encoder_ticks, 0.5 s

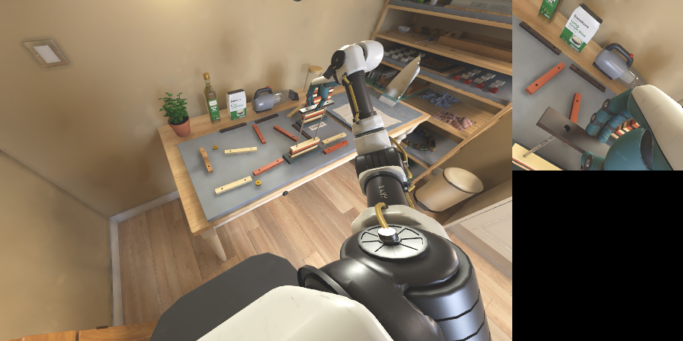R joints 44 55 84 55 -91 -6, 519 -554 305, 0 0 -100, 100 2 0, 17, tips 15 31 124, 24 63 125, 6 63 125, -10 42 56, -22 42 51. Torso joints 340. Base. Head -29 49. Camera 79 -44 666, 55 -31 -78, -48 -88 2
2546,2671,2999,2673,1016,1976,17,15,31,124,24,63,125,6,63,125,-10,42,56,-22,42,51,340,0,0,2048,1723,2602

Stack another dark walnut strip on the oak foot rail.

2531,2675,3002,2678,1030,1979,2,16,50,118,22,52,122,6,54,121,-10,43,56,-22,42,51,340,0,0,2048,1724,2602
